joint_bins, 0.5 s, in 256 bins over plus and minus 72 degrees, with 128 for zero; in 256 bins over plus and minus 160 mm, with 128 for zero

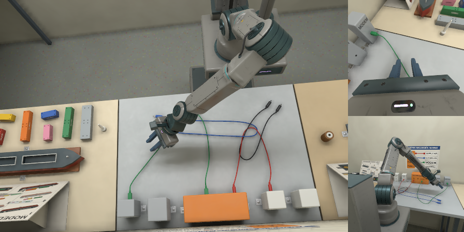R joints -12 42 -53 121 153 6 72, 492 -361 93, 28 -65 -70, -91 -40 1, 28. Torso joints 530. Base. Camera 770 -170 1155, -34 -9 -94, 3 99 -10

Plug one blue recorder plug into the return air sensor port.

124 123 132 132 119 98 166 64 128 128 128 128
